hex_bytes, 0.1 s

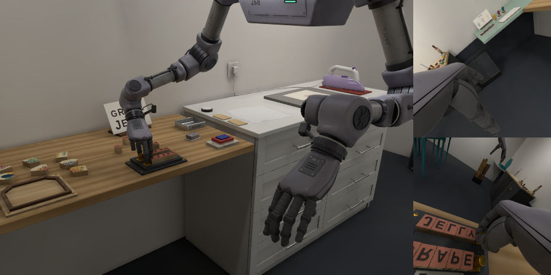R -203 498 1139, 8 100 -5, 39 -7 -92, 3, tips 16 37 122, 21 52 125, 5 58 125, -12 43 56, -28 40 51. L 168 378 571, 0 100 0, 79 0 61, 96, tips 15 12 123, 26 -105 124, 5 -106 125, -16 -106 122, -40 -102 103. Base. Camera 544, 0 35 94, 100 -1 0

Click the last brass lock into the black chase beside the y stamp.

8038047CE800800800FFF800800800800800800800800800800800800800800800800800800800800800000800800800800800800800800800800800800800800800800800800
